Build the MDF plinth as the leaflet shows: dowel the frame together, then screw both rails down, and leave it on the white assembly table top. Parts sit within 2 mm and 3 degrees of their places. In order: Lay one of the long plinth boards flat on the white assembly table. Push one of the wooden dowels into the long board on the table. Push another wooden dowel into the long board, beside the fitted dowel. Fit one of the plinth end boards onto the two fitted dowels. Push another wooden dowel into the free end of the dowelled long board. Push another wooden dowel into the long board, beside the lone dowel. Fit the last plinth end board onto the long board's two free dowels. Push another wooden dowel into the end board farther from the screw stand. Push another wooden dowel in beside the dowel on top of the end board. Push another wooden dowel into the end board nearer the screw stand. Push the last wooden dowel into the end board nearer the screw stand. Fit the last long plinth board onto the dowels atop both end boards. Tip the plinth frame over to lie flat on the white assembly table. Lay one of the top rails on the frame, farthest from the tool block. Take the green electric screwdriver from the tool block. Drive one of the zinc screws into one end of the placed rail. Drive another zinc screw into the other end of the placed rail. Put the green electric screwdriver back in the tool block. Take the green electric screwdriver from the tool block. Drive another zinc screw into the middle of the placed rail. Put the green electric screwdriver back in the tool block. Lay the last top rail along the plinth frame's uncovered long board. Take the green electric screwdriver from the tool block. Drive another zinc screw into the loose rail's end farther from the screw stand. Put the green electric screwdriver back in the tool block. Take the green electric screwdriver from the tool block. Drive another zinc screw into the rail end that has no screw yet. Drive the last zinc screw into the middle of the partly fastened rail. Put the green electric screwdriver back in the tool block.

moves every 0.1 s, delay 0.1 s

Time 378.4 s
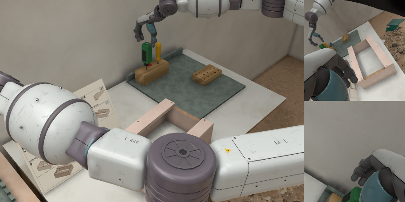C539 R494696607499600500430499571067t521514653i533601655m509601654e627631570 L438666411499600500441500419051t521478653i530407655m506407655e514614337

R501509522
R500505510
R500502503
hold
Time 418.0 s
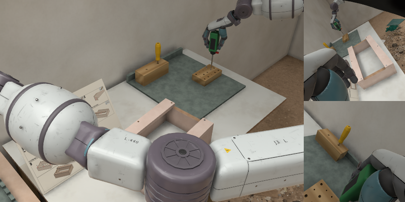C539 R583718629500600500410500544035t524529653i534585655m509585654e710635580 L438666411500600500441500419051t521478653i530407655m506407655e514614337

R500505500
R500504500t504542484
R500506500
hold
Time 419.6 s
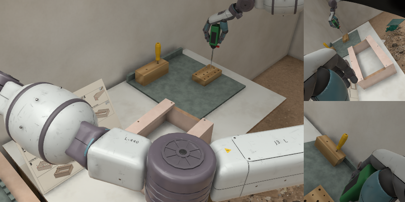C539 R582706627498600500410499543035t523529653i534585655m509585654e713632579 L438666411499600500441500419051t521478653i530407655m506407655e514614337

R483486453
R481487451t503542485
R480487452
R479487453
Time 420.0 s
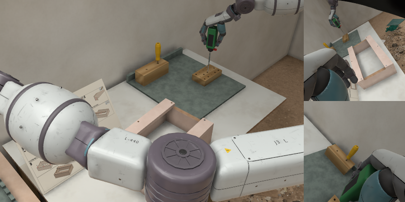C539 R574700607498600501410498543035t523529653i534585655m509585654e712631580 L438666411499600500441500419051t521478653i530407655m506407655e514614337

R477488454
R475488455e475499504
R473488456e471499504
R471488457e468501504
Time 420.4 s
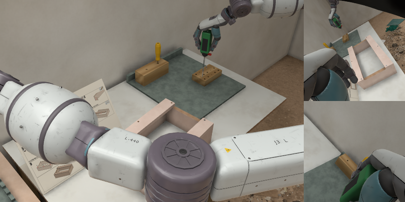C539 R564695587499600500410499543035t522529653i534585655m509585654e703632582 L438666412499600500441500419051t521478653i530407655m506407655e514614337

R470490457e464502503
R469489458e461502502
R468489459e459501500
R468493459e457503499
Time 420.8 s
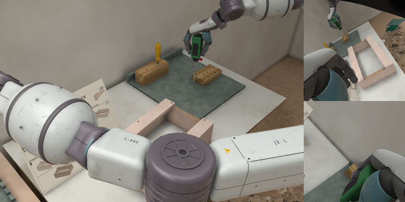C539 R550690569498600500410498543035t522529653i534585655m509585654e688632583 L438666411499600500441500419051t521478653i530407655m506407655e514614337

R467492459e455502497
R468494457e455502495
R469494458e455502493
R471496460e457502491
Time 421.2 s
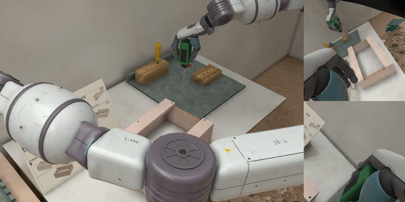C539 R536688551499600500410499543035t522529653i534585655m509585654e669633582 L438666411499600500441500419051t521478653i530407655m506407655e514614337

R475501464e462503491
R485506477
R496513491
R501510500
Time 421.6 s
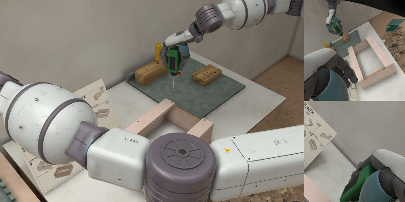C539 R525688536499600500410499543035t522529653i534585655m509585654e653635579 L438666411500600500441500419051t521478653i530407655m506407655e514614337

R501502502
hold
hold
hold
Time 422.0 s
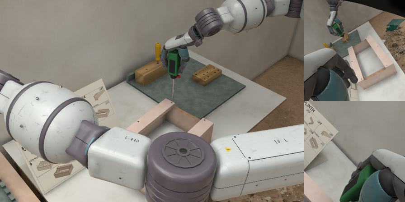C539 R525691537499600500410499543035t522529653i534585655m509585654e653636579 L439666412499600500441500419051t521478653i530407655m506407655e514614337

hold
R499504500
R498508499
R498509499
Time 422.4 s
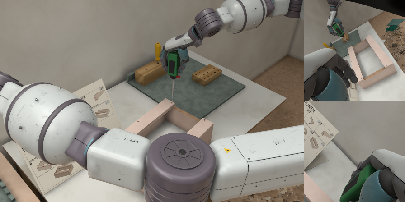C539 R525692536499600500410499543035t522529653i534585655m509585654e653636579 L438666411499600500441500419051t521478653i530407655m506407655e514614337

R499508500
R500509500
R500510499
R500508500
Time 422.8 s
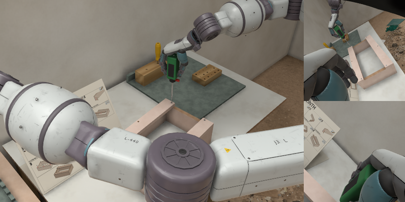C539 R524696536499600500410499543035t522529653i534585655m509585654e652639579 L438666411499600500441500419051t521478653i530407655m506407655e514614337

R501506500
R501506500
R500505499
R500504500
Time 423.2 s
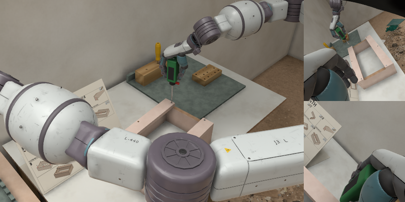C539 R524700536499600500410499543035t522529653i534585655m509585654e652641578 L438666411499600500441500419051t521478653i530407655m506407655e514614337

hold
hold
hold
hold
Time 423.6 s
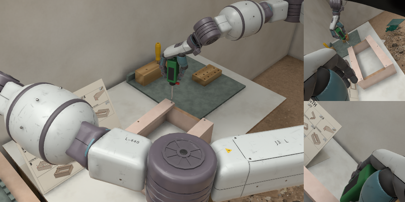C539 R524700536498600500410498543035t521529653i534585655m509585654e652641578 L439666411499600500441500419051t521478653i530407655m506407655e514614337

R500505500
R500508500
R500510500
R501511500
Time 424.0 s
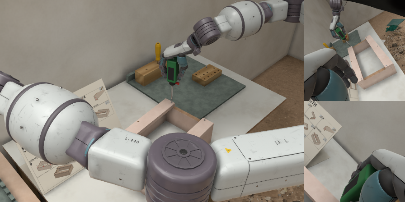C539 R524700536498600500410498543035t521530653i534585655m509585654e652641578 L439666411499600500441500419051t521478653i530407655m506407655e514614337

R500512501
R500512501
R500513501
hold
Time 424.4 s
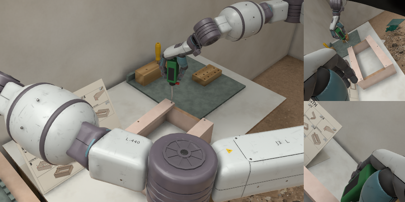C539 R524700536498600500410498543035t519530653i534585655m509586654e652641578 L439666411499600500441500419051t521478653i530407655m506407655e514614337

hold
hold
R501512501
R501512501
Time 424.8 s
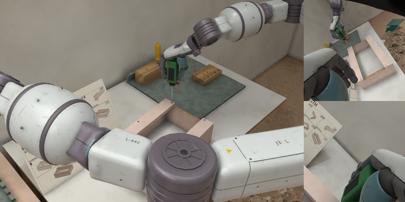C539 R524701536498600500409498542035t518530653i534584655m509586654e652642578 L439666411499600500441500419051t521478653i530407655m506407655e514614337

R500512501
R500513501
hold
hold
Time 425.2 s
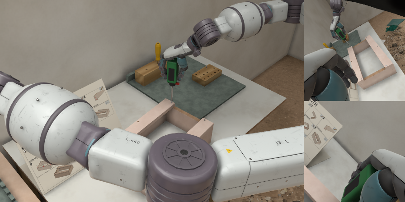C539 R524701536498600500409498542035t517530653i534584655m509587654e652642578 L439666411499600500441500419051t521478653i530407655m506407655e514614337

R501513501
hold
R501513501
hold
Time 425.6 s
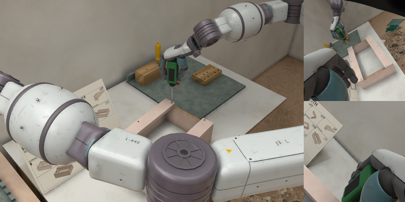C539 R524702536498600500409498542035t516530652i534584655m510587654e652642578 L439666411499600500441500419051t521478653i530407655m506407655e514614337

R501513501
R501513501
R501514501
hold
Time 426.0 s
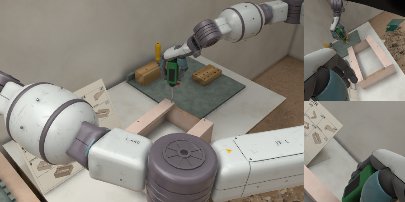C539 R524702536498600500409498542035t516530652i534584655m510587654e652642578 L439666411499600501441500419051t521478653i530407655m506407655e514614337

hold
R500514501
hold
R501514501
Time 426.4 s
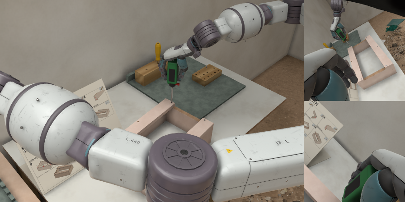C539 R524702536498600500409498542035t515530652i534583654m510587654e652643578 L439666411499600501441500419051t521478653i530407655m506407655e514614337

hold
R501514501
R501514501
R501514501
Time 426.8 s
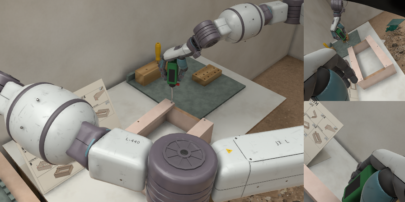C539 R524703536498600500409498542035t514531652i534583654m510588654e652643578 L439666411499600501441500419051t521478653i530407655m506407655e514614337

R501515501
hold
hold
hold
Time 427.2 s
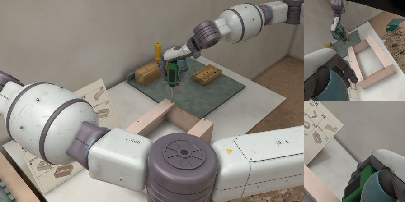C539 R524703536498600500409498542035t513531652i534583654m510588654e652643578 L439666411499600501441500419051t521478653i530407655m506407655e514614337

R501514502
R501515502
hold
hold
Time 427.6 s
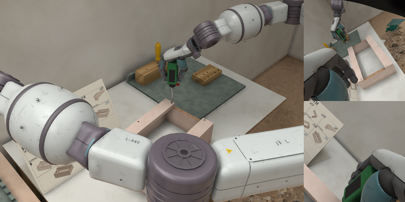C539 R524703536498600500409498542034t513531652i534583654m510588654e652643578 L439666411499600501441500419051t521478653i530407655m506407655e514614337

hold
R501515501
hold
hold
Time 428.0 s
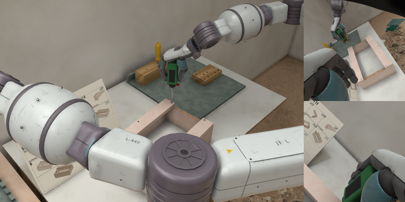C539 R524704536497600500409498542034t512531652i534583654m510588654e653643578 L439666411499600501441500419051t521478653i530407655m506407655e514614337

hold
R501515501
hold
hold
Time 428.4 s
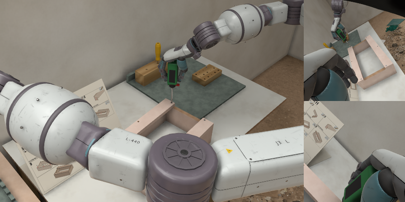C539 R524704536497600501409497542034t512531652i534582654m510588654e653643578 L439666411499600501441500419051t521478653i530407655m506407655e514614337

R501515501
hold
hold
hold
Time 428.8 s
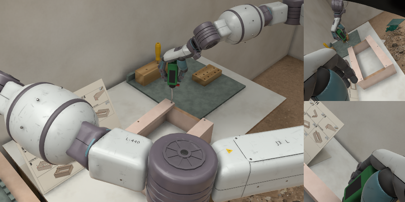C539 R524704536497600501409497542034t512531652i534582654m510588654e653644578 L439666411499600501441500419051t521478653i530407655m506407655e514614337

R501515502
hold
R501515501
hold
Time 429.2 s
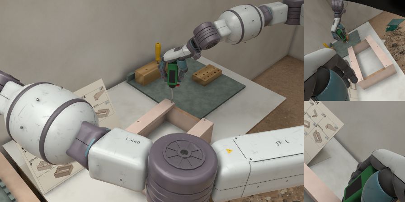C539 R524704536497600501409497542034t511531652i534582654m510588654e653644578 L439666411499600501441500419051t521478653i530407655m506407655e514614337

R501515501t514541486i497481494
hold
hold
hold
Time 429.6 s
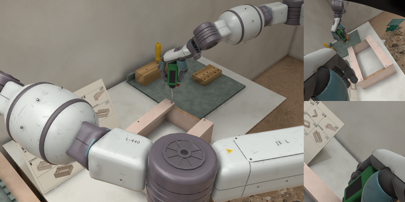C539 R524705536497600501409497541034t510531652i534582654m510589654e653644578 L439666411499600501441500419051t521478653i530407655m506407655e514614337

R501515501
hold
hold
hold
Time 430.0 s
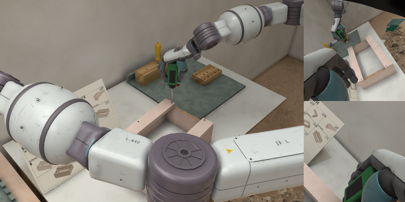C539 R524705536497600501409497541034t509531651i534581654m511589654e653644578 L439666411499600501441500419051t521478653i530407655m506407655e514614337

R501515501
hold
R502515502
hold
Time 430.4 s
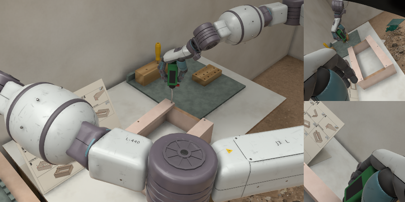C539 R524705536497600501409497541034t509531651i534581654m511589654e652644578 L439666411499600501441500419051t521478653i530407655m506407655e514614337

R501515501
hold
hold
hold
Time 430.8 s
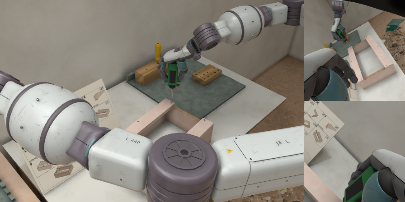C539 R524705536497600501409497541033t507532651i534581654m511589654e653644578 L439666411499600501441500419051t521478653i530407655m506407655e514614337

R501507501
R501498500
R500487501
R501477504500502499500t512541485i497480493m498478492
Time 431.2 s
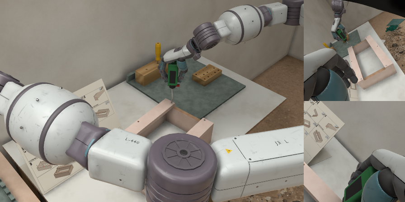C539 R524705536498600500409498542034t511530652i534582654m510588654e652644578 L438666411499600500441500419051t521478653i530407655m506407655e514614337

R510477518e514485505
R519484533t505542485m499480493e529487509
R525493544500501500500e538491510
R526501547e540495508
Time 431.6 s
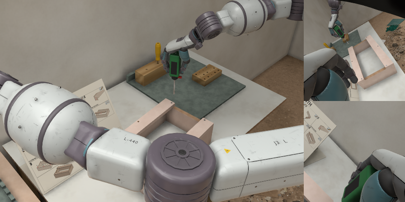C539 R528696543498600501410498543035t515530653i534583655m510587654e659639580 L438665411499600501441500419051t521478653i530407655m506407655e514614337

R525504548t505542485e539496506
R524505547501500500500e537496505
R525507545e537497504
R525505545t506541485e535496502
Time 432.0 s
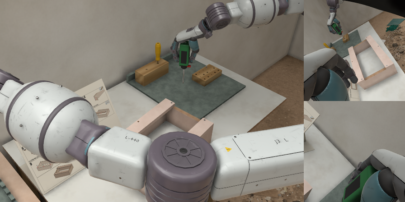C539 R539697564498600501410498544035t512530652i534583654m510588655e676637583 L438665412499600501441500419051t521478653i530407655m506407655e514614337

R525503546e533495501
R526506546501501500500e531496500
R527507546e530497499
R526503545500501501500t507540486i498481494e529496498
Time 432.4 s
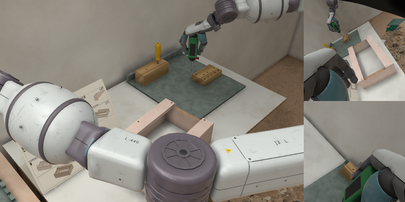C539 R551699584498600502410497544034t510531652i534582654m511588655e690635583 L439666411499600500441500419051t521478653i530407655m506407655e514614337

R526503545e527496498
R526505545500500501500e524497498
R525505546e522497497
R524506546501500502500e519498497
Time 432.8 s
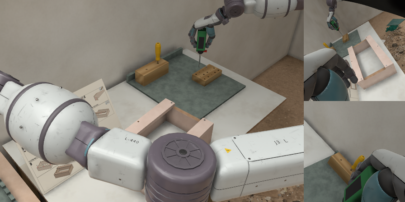C539 R562700603497600502410496544034t509531652i535581654m511588655e702634582 L438666411499600500441500419051t521478653i530407655m506407655e514614337

R524509546t507540486e514499498
R524514545e508501499
R519516540
R516521533
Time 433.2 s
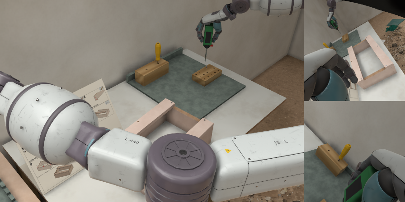C539 R573705623495600502410494544033t508531651i535581654m511589655e708633581 L439666411499600500441500419051t521478653i530407655m506407655e514614337

R510524518
R503518506
R500510500
hold
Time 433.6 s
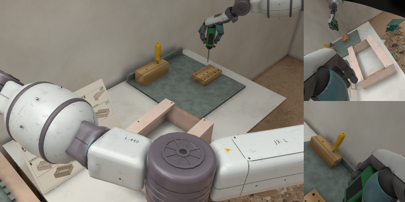C539 R577713633495600502410494544033t507531651i535581654m511589655e708635580 L438666412499600500441500419051t521478653i530407655m506407655e514614337

hold
hold
hold
hold
hold
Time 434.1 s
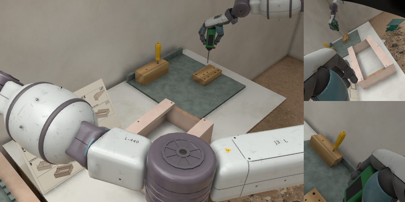C539 R577714633495600503411494544033t507531651i535581654m511589655e708636580 L438666412499600500441500419051t521478653i530407655m506407655e514614337

R500500499
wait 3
R499506500
R498512500
R498512499
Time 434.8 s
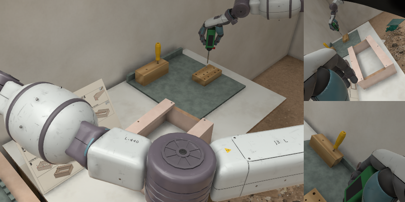C539 R577715632495600503411494544033t507531651i535581654m511589655e707636580 L438666411499600500441500419051t521478653i530407655m506407655e514614337

R499507500
R500504500
R501504500
R501505500
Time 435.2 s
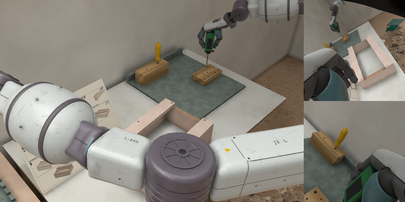C539 R577720632495600503411494544033t507531651i535581654m511589655e706637580 L438666412499600500441500419051t521478653i530407655m506407655e514614337

R501506500
hold
R501506500
Rt511539487m497477492
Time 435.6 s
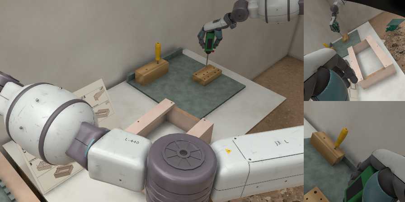C539 R577720632495600503411494544033t506532651i535580654m511589655e706638580 L438666411499600500441500419051t521478653i530407655m506407655e514614337

hold
hold
R500500500
R500495500
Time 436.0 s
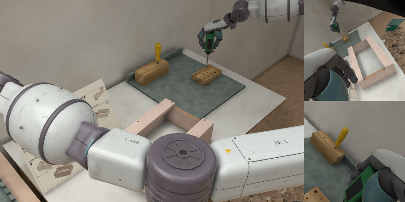C539 R577720632495600503411494544033t506532651i535580654m511589655e706638580 L438666411499600500441500419051t521478653i530407655m506407655e514614337

R500486500
R500477500
R500472500
R499473498500499500500e503490500
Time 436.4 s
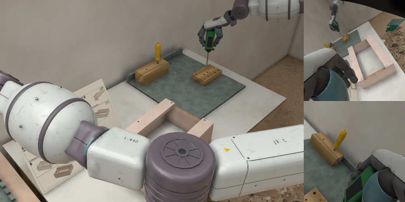C539 R577716633495600503411494544033t506531651i535581654m511589655e707636580 L438666412499600500441500419051t521478653i530407655m506407655e514614337

R493475488
R485476475t512539487
R478481464500500500500
R474483458
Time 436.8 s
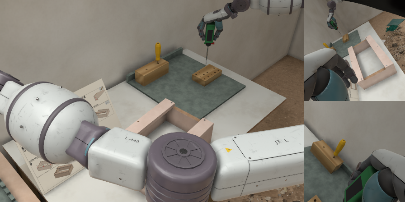C539 R574705627495600503410494544033t507531651i535581654m511589655e708633581 L438666411499600500441500419051t521478653i530407655m506407655e514614337

R473486455
R474487454e484498503
R474488455e482498503
R473487455e479500502
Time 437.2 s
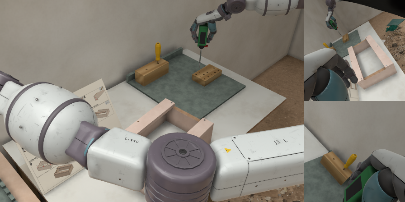C539 R562699609495600503410494544033t508531651i535581654m511589655e702633582 L438666411499600500441500419051t521478653i530407655m506407655e514614337

R473487455e477501502
R474487455e475501502
R475490454e473502502
R473487455e472500501
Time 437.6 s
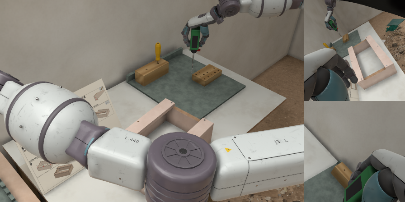C539 R550694589495600503410494544033t508531651i535581654m511589655e692634583 L438666411500600500441500419051t521478653i530407655m506407655e514614337

R473487455499499500500e468500499
R474489455498499500500e466501498
R473490455e464501498
R472492455e461502496
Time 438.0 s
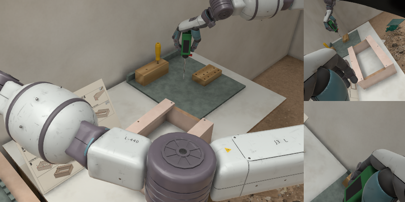C539 R538688570494600502410494543033t508531651i535581654m511589655e678634583 L438666411499600500441500419051t521478653i530407655m506407655e514614337

R471493455e459502494
R470493456e457500492
R470497456e456502490
R469497456e455502488
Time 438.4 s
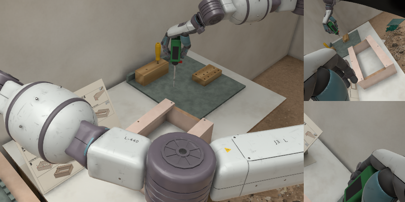C539 R525686551495600501410495543033t508531651i535581654m511589655e660635581 L438666411499600500441500419051t521478653i530407655m506407655e514614337

R468497457e455501485
R468499458e455503483
R468499457e455502481
R468500457e455502479
